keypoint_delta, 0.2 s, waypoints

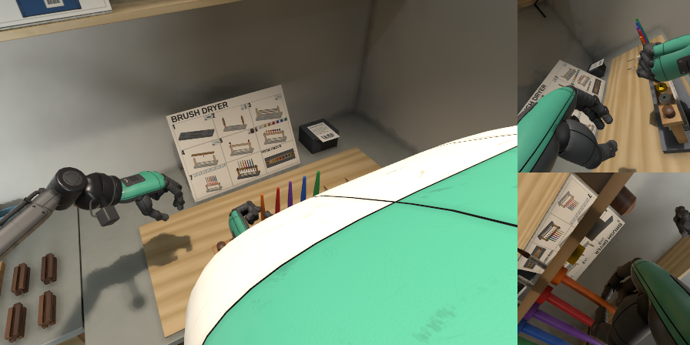R -13 539 483, 59 -1 81, -81 -1 59, 4, tips 18 32 107, 19 57 108, 7 45 63, -10 42 56, -22 41 51. L -224 513 461, 23 96 13, -66 26 -70, 22, tips 15 -28 124, 24 -65 125, 7 -65 125, -10 -40 66, -21 -39 60. Base. Camera 763, -3 66 75, 100 5 0

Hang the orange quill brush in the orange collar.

R490490485506503496492503506t500495500i499508500m500499504r501498502l500499501 L500499500498502496504499503t500500500i500500500m500500500r500499499l501501499 B500500500
